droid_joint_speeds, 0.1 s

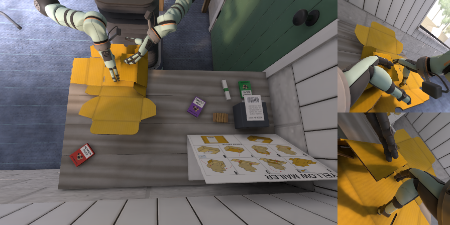R joints 34 23 -43 112 37 -99 74, 461 -48 773, 3 0 -100, 97 24 3, 81, tips 13 -8 102, 18 89 104, 4 90 105. L joints 5 13 -18 121 64 -62 67, 401 15 847, -8 -94 -34, -99 3 17, 81, tips 13 11 103, 17 -90 104, 4 -90 105. Torso joints 212. Base. Camera 813 144 1500, -20 7 -98, 1 100 7

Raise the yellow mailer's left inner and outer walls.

[0.00, 0.00, 0.00, 0.00, 0.00, 0.00, 0.00, 0.14, 0.000, 0.000, 0.000, 0.000, 0.000, 0.000, 0.000, 0.000, 0.000, 0.04, 0.02, 0.01, 0.11, -0.02, -0.10, 0.17, 0.00, 0.000, 0.000, 0.000, 0.000, 0.000, 0.000, 0.000, 0.000, 0.000, 0.000, 0.000, 0.000, 0.00]
